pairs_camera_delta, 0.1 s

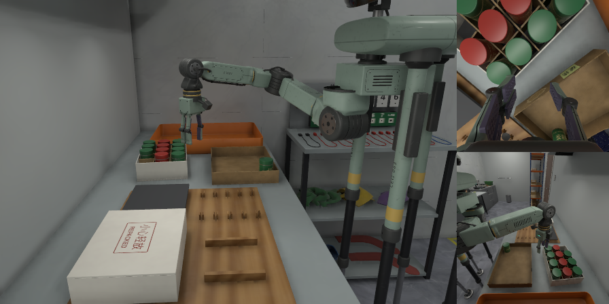R -129 -54 1199, -1 95 31, 61 -24 76, 57. Base. Camera 440, -1 -95 -30

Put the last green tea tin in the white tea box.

position x=+58 y=+0 z=+1 rotation rx=-0.5 ry=+0.2 rz=-0.7 | base forward=+0 left=+0 turn_left=+0.0
